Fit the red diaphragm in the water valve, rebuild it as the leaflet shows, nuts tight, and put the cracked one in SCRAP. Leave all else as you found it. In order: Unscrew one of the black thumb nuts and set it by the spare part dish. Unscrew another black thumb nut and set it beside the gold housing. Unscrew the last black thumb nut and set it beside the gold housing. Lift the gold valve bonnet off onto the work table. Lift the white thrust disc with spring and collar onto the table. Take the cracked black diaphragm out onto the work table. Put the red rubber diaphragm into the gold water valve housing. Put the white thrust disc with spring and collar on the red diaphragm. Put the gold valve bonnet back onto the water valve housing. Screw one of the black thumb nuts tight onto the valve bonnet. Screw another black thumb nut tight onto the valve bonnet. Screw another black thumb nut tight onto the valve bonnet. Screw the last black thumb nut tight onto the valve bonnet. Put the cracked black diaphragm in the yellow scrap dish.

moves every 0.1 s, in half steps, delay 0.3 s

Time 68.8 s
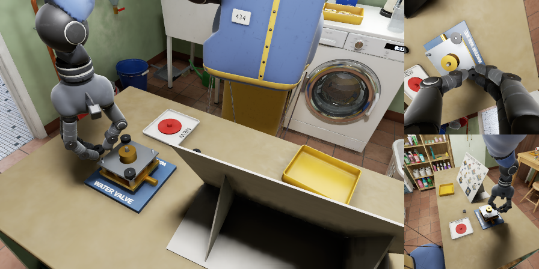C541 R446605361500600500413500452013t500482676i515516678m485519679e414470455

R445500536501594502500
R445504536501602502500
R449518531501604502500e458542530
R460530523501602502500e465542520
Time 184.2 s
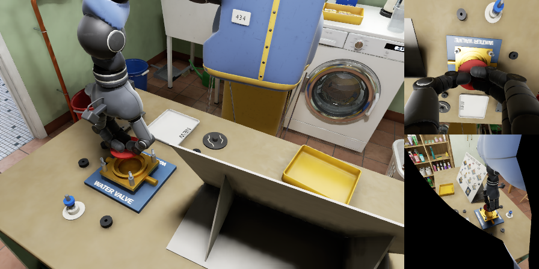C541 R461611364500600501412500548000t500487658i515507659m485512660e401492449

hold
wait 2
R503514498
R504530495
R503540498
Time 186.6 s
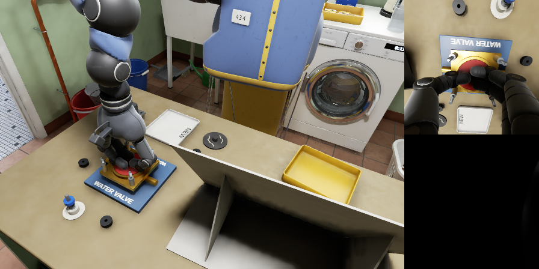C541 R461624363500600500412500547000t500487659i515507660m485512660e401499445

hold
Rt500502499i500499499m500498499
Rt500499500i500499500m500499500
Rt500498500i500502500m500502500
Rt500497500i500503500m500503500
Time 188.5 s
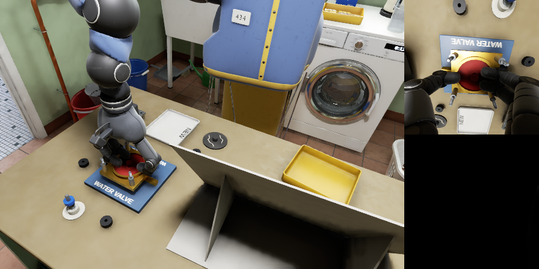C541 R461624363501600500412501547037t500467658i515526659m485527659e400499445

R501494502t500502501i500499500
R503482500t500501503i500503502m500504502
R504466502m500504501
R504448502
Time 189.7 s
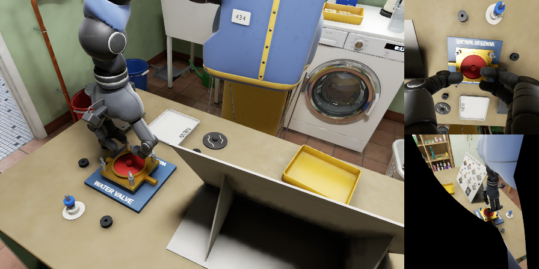C541 R461610363500600500412500548032t500472659i515526660m485527660e401493449

hold
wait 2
R485498486
R465498468e503502493
R445498450
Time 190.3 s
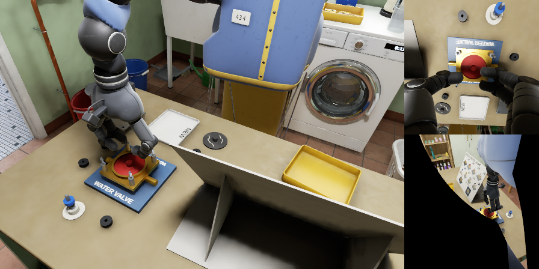C541 R461610363500600500412500547032t500472659i515526660m485527660e401492448

R431498436
R422498431
R420496429
R433496440e518508473
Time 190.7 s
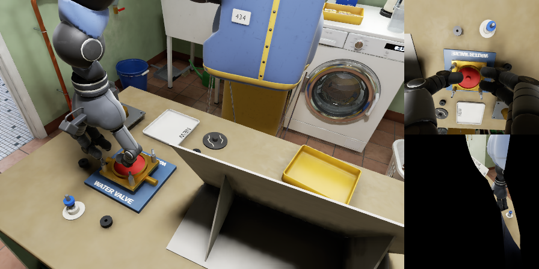C541 R452610355500600501412500547032t500472659i515526660m485527660e402493447

R449500453
R470512472
R487524489
R496520498
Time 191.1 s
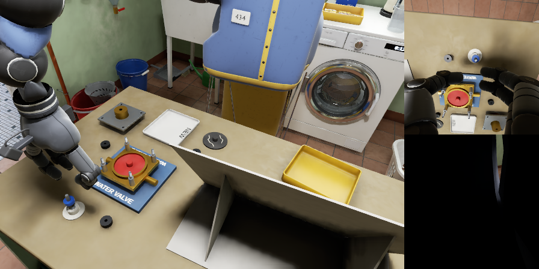C541 R435611341501600501412500547032t500472659i515526660m485527660e404495442

hold
R504498502
hold
hold
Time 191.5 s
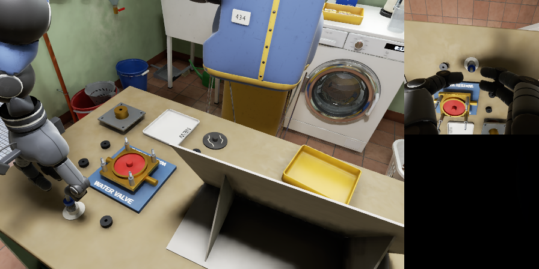C541 R432615338500600501412500547032t500472659i515526660m485527660e405498440

hold
R507520500
R509542499
R507566500
R503572500
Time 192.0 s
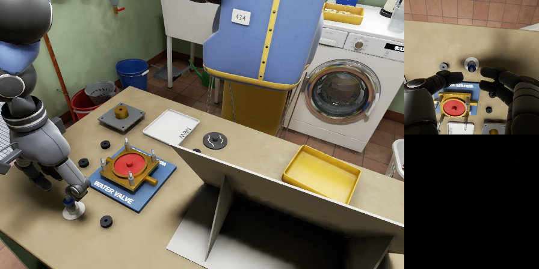C541 R432615338500600500412500547032t500472659i515526660m485527660e405498440

R501564502
R502544503
R504522502
hold
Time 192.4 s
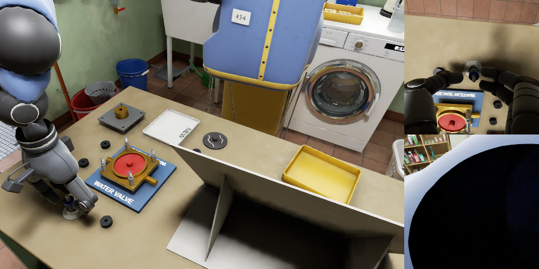C541 R433628337500600501412500547032t500472659i515526660m485527660e404505437

hold
hold
Rt500506500i500496500m500496500
Rt500513500i500488500m500488500
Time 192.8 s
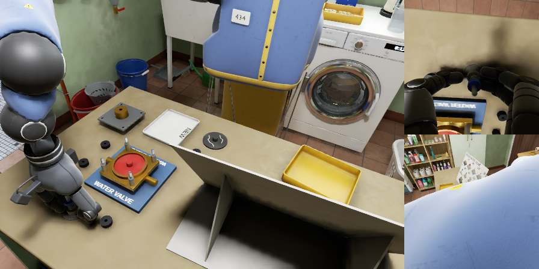C541 R433635338500600500412500547032t500472659i515526660m485527660e403509435

Ri500488500
Rt500499499i500500499m500500499
Rt500499498i500500498m500501499
Rt500503496i500498497m500499498
Rm500497498
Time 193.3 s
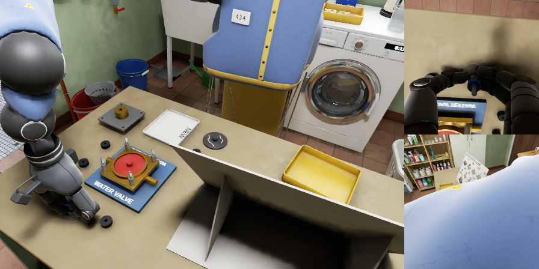C541 R433635337500600500412500547016t500481660i515519661m485519661e403509436

Rt500505498i500495499m500495499
Rm500496499
R501488502
R501478502t500505499i500495498m500496499
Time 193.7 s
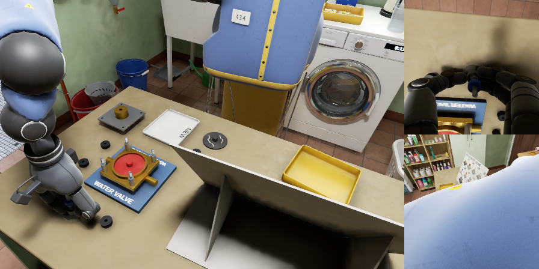C541 R433635337500600500412500547017t500481657i515519659m485520659e403509436

R503462500e508480501
R504446502t500505498
R506422501
R508408504
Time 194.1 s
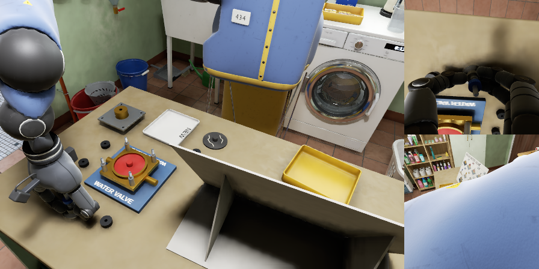C541 R433633338500600500412500548016t500481658i515519660m485519660e403508436

R520412518
R536428533
R555454554
R570476568e492482523
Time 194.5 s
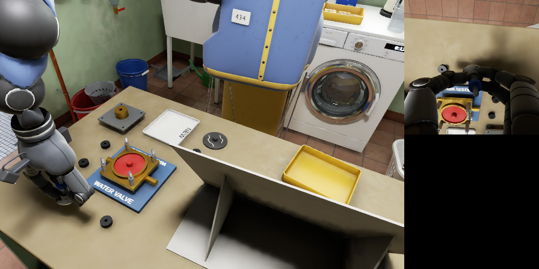C541 R434618338500600500412500547015t500481658i515519660m485519660e404499439

R578490575e491488521
R579496574e492494516
R569500564
R556500551
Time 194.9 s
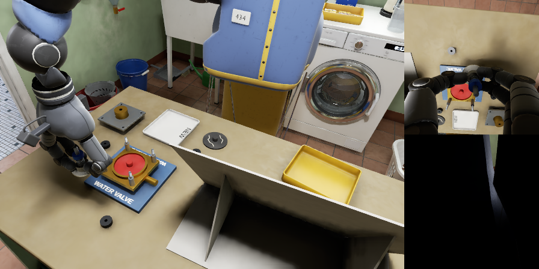C541 R444608348500600500412500547015t500481658i515519660m485519660e403492446

R536510533
R520520518
R509516506
R504506502
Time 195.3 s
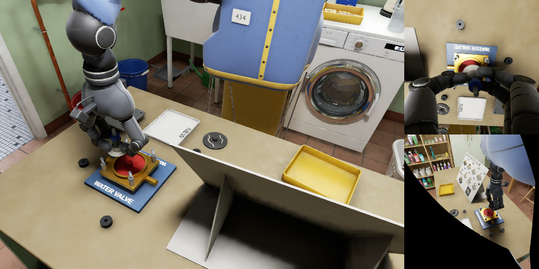C541 R459608362499600500412500547015t500481658i515519660m485519660e402491450

hold
Rt500504498i500494497m500495497
hold
hold
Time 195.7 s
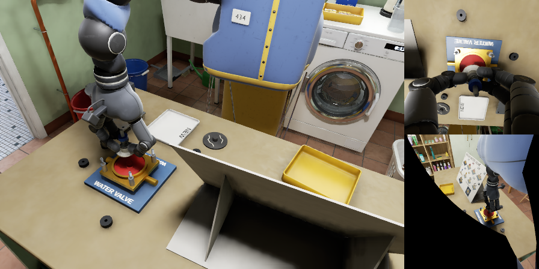C541 R461611364500600500412500548015t500481658i515519660m485519660e401492449

hold
R503512500
R501526502
R501534502
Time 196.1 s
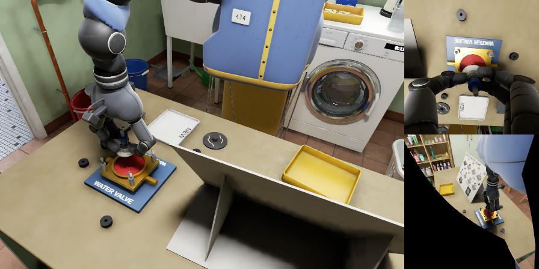C541 R461611364500600500412500547015t500481658i515518660m485519659e401492449

R503530500
R503520500
R501510502
hold
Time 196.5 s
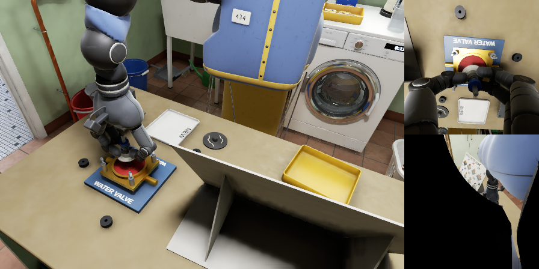C541 R461616364500600501412500547015t500481658i515518660m485519659e400495447

hold
hold
hold
hold
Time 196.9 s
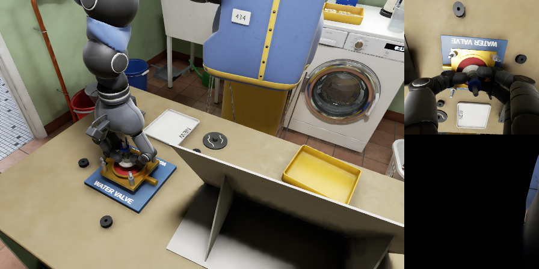C541 R461619364500600500412500547015t500481658i515518660m485519659e400497446

R504500502e503498498
R504502502
R504506502
R503508500
R501510502
R501508502
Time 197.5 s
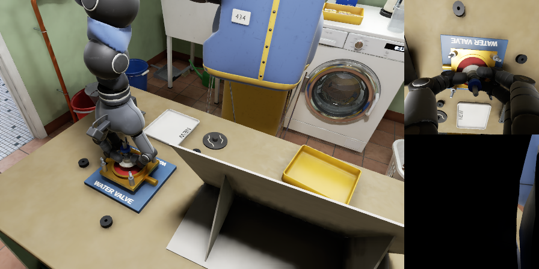C541 R461620364500600500412500547015t500481658i515518660m485519659e400497446

R503508500
R503506500
hold
hold
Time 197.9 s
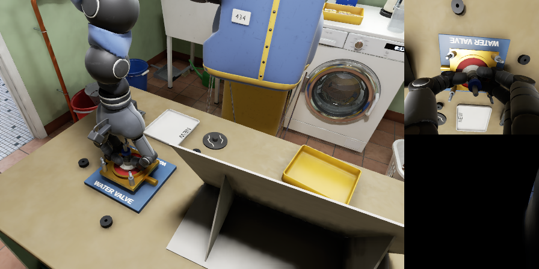C541 R461623364500600501412500547015t500481658i515518660m485519659e400498446

hold
hold
Rt500503499i500496498m500497499
Rt500501500i500499500m500499500
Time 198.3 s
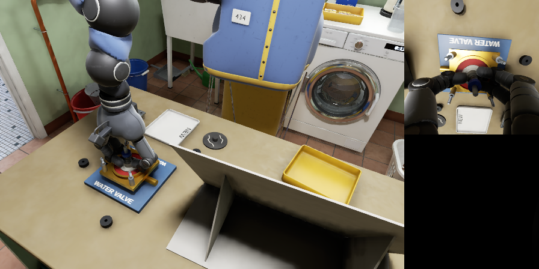C541 R461624364500600500412500547015t500481658i515518660m485519659e400499445

Rt500499500i500501500m500501500
Rt500498500i500503500m500503500
R503498500t500496500i500504500m500504500
Rt500494500i500506500m500506500
Rt500492500i500508500m500507500
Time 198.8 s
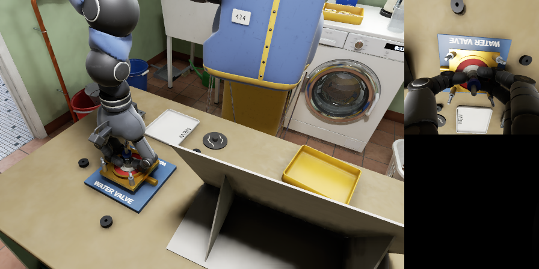C541 R461624364500600500412500547018t500479659i515519660m485520660e400499445

Ri500506500
hold
hold
hold
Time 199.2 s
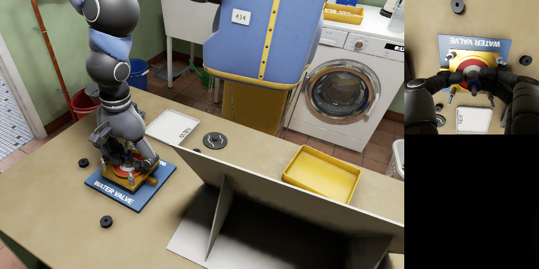C541 R461624364500600500412500547032t500472658i515526660m485526660e400499445

hold
R504494502
R504482502
R501466502
R501446502
R503430500
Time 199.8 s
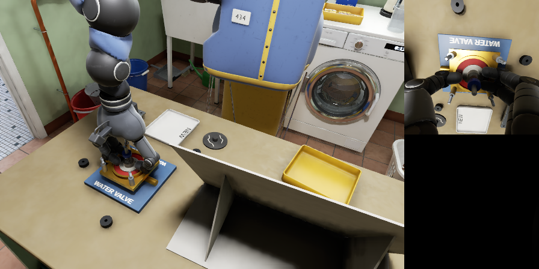C541 R461623364500600500412500547036t500470658i515528660m485528660e400499445

R503420500e513460518
R503422500
R504438499
R503460500
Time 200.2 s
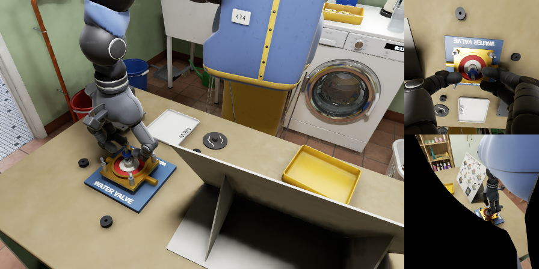C541 R461611364500600500412500548036t500470658i515528660m485528660e400494448

R503482500
hold
hold
R501496502t500499501i500501501m500501501
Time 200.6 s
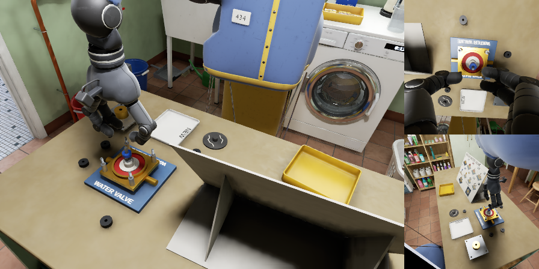C541 R461600364500600500412500547036t500470658i515528660m485528660e402487452

Rt500490510i500510509m500510510
Rt500472518i500531518m500531519
Rt500456518i500547517m500547517
Rt500453509i500549508m500549508
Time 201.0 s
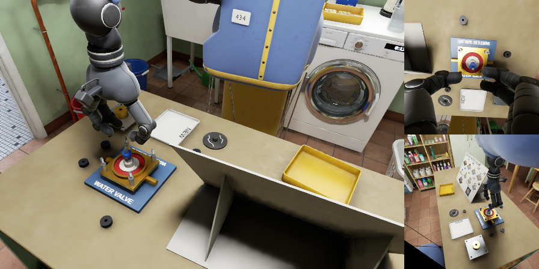C541 R461600364500600500412500547037t500469659i515529661m485529661e403487452

Rt500466500m500532500
Rt500482497i500516498m500515498
Rt500493498
hold
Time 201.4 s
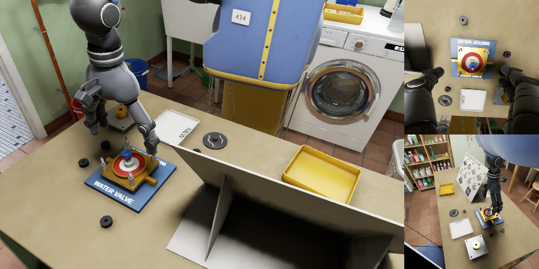C541 R461600364500600500412500547140t500420679i515582680m485582680e403487452

R502498506t500508500i500494500m500495500
R496498525t500512500i500487500m500489500
R487498548t500511500m500489500
R479496571t500509499i500490499m500490499
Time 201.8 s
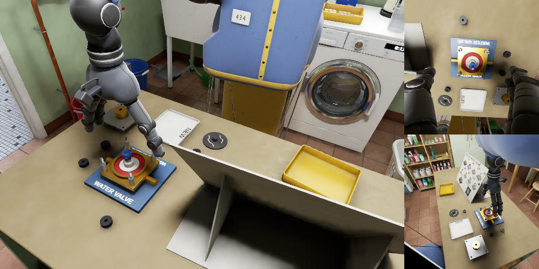C541 R461600364500600500412500547152t500409677i515591678m485590678e403487452

R474496587t500507499i500489499m500490499e455504568
R472496596t500506500i500489500m500490500e454504577
R471498601t500506500i500488500m500489500e451512583
R470498602t500507500i500487500m500488500e450518589
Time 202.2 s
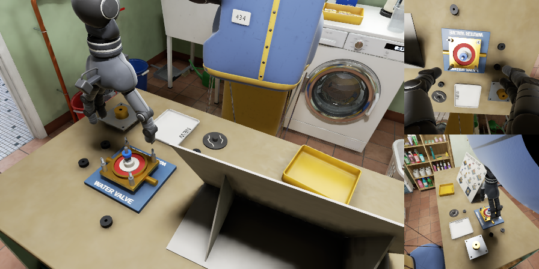C541 R457600376500600500412500548130t500423677i515575678m485575678e397487460

R470498602t500507500i500488500m500489500e453520590
R471496601t500508500i500488500m500488500e457522592
R472498596t500508500i500488500m500488500e465518589
R476504581t500509500i500488500m500488500e481500580
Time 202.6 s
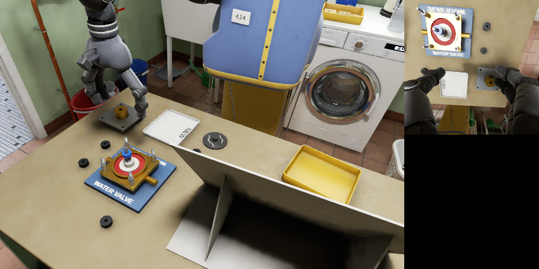C541 R450600397500600499412500548107t500431677i515560678m485561678e387489479

R482516562t500509500i500488500m500488500e487500558
R492538537t500509500i500490500m500488500e487518524
R497554517t500509500i500495500m500495500
R501554504t500512500i500496500m500495500
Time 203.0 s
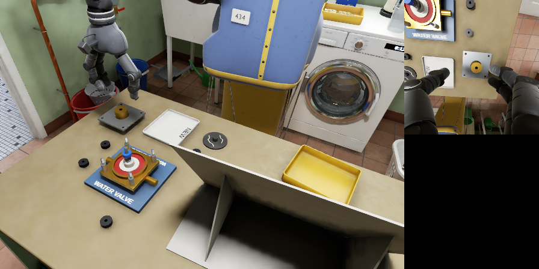C541 R444601416500600499412500547083t500441677i515546678m485547678e380491498

R501542502t500512500i500498500m500498500
R502522503t500501500i500498500
R504506502t500502499i500496499m500495499
R504498502t500504500i500499500m500499500
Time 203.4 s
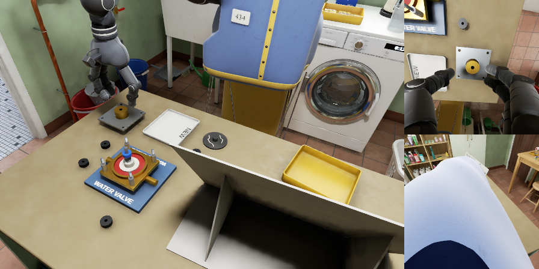C541 R443612419500600501412500547063t500454677i515539678m485539678e378495500

Rt500506500i500498500m500498500
Rt500508499i500496499m500496499
Rt500501500i500501500m500501500
hold
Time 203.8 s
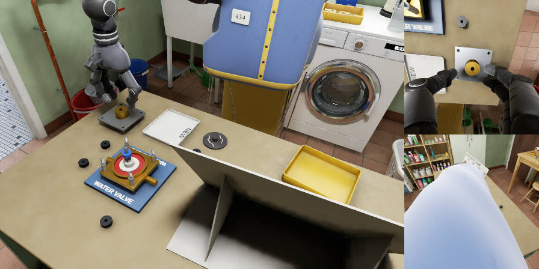C541 R443614420500600500412500548055t500459676i515536678m485536678e377497499

hold
R503516500500502500500
R504536499500504500500e495516486
R503542498
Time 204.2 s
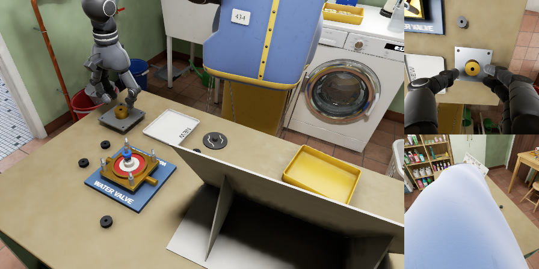C541 R443614420500600500412500548052t500462676i515536678m485536678e377497499

R503534500
R502518503
hold
R503496500
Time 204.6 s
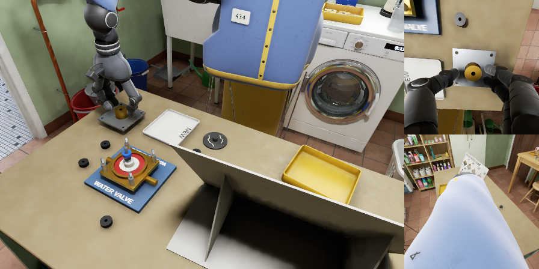C541 R443622419500600501413500549053t500461676i515537678m485537678e376499495

hold
R503498500t500504500i500496500m500496500
Rt500512500i500489500m500488500
Ri500489500m500488500
Rt500504500i500498500m500498500
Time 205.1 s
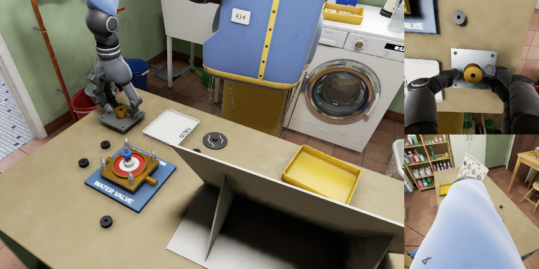C541 R443623419500600500413500549053t500461676i515537678m485537678e376501495

Rt500503499i500497499m500497499
Rt500509497i500493498m500492498
Rt500517494i500487496m500486496
Rt500516494i500487496m500486495
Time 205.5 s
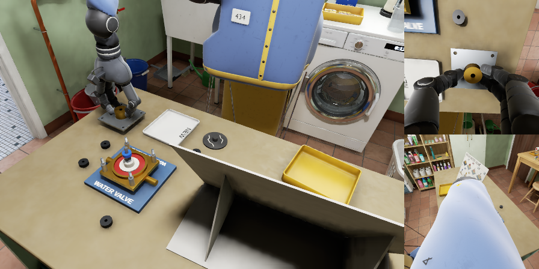C541 R443624419500600500413500549036t500471676i515529678m485529678e376501495

Rt500517494i500486496m500485495
hold
Rm500485496
R503488500
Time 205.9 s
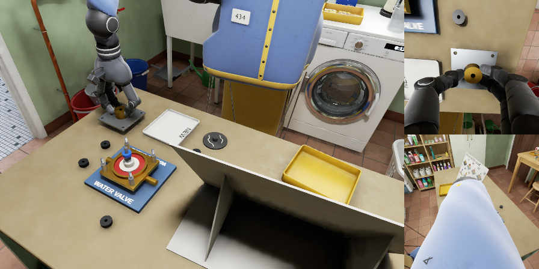C541 R443624419500600500413500549030t500474675i515526677m485527677e376501495

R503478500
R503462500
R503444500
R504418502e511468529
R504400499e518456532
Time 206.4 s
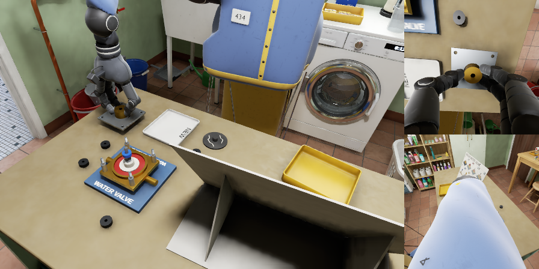C541 R443622419500600500413500549030t500474675i515526677m485526678e376500496

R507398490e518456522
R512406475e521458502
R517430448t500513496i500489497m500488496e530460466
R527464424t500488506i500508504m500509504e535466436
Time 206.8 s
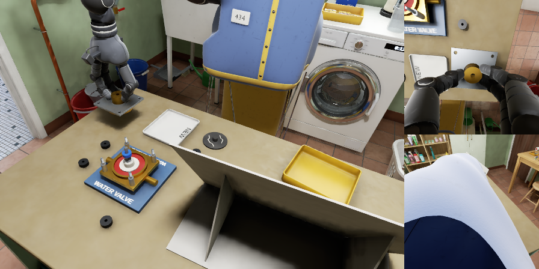C541 R443607419500600500413500549030t500474675i515525677m485526678e378493501

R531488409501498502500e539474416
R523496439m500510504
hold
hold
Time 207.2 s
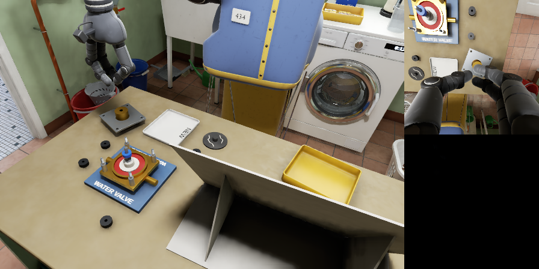C541 R447592409500600500413500549003t500489671i515514674m485513674e385484495

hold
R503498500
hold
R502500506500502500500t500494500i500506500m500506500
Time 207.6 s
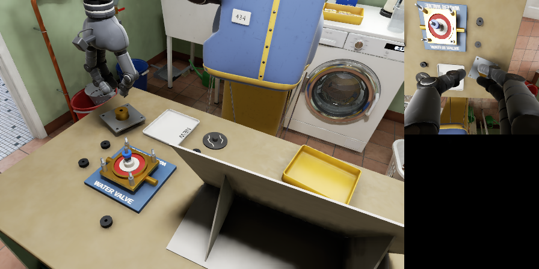C541 R449592401499600501413499548024t500476677i515523678m485523678e388482488

R497508527500510500500t500486500i500514500m500514500
R489520550500518500500t500486500i500514500m500514500
R484532568499524498500
R482544572500530500500i500504500e460544555
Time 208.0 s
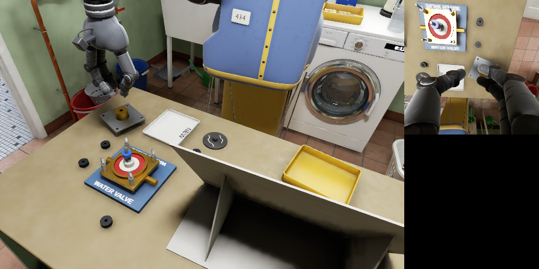C541 R449592401500600501413499549027t500475677i515524678m485524678e388482488

R488560552500532500500e472542530
R497568527501528502500
R503564510501520502500
R502548503500512500500
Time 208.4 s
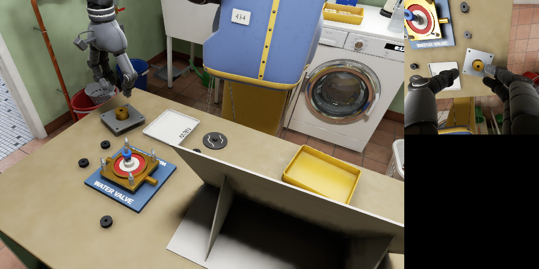C541 R445600414500600500423500563054t500461677i515537678m485537678e381489498

R502526503
R502508503
hold
hold
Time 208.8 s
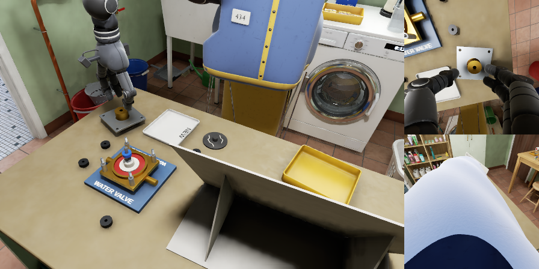C541 R445613417500600501434500575054t500461677i515537678m485538678e378496496

hold
R500516503498498501500
R496536505498494501500e493520497
R496544505
